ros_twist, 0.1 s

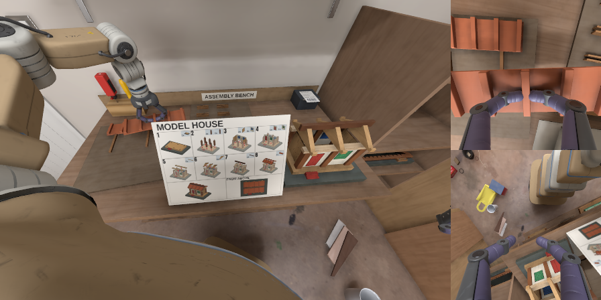R 293 -294 288, -1 0 -100, 1 100 0, 34, tips 0 -25 146, 0 25 147. L 430 532 124, 10 10 -99, 68 -73 0, 6, tips 0 12 130, 0 -11 130. Base. Head 25 50. Camera 89 34 551, 58 27 -77, 42 -91 0

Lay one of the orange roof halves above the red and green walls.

right_twist: {linear: {x: 0.000, y: 0.000, z: 0.000}, angular: {x: 0.00, y: 0.00, z: 0.00}}
right_gripper: {position: 0.034}
right_thumb: {thumb_x: 0.000, thumb_y: 0.000, thumb_z: 0.000}
right_index: {index_x: 0.000, index_y: 0.000, index_z: 0.000}
left_twist: {linear: {x: 0.077, y: -0.177, z: 0.140}, angular: {x: 0.07, y: -0.12, z: 0.14}}
left_gripper: {position: 0.000}
left_thumb: {thumb_x: 0.000, thumb_y: 0.000, thumb_z: 0.000}
left_index: {index_x: 0.000, index_y: 0.000, index_z: 0.000}
cmd_vel: {linear: {x: 0.000, y: 0.000}, angular: {z: 0.00}}
head: {pan: 0.00, tilt: 0.00}
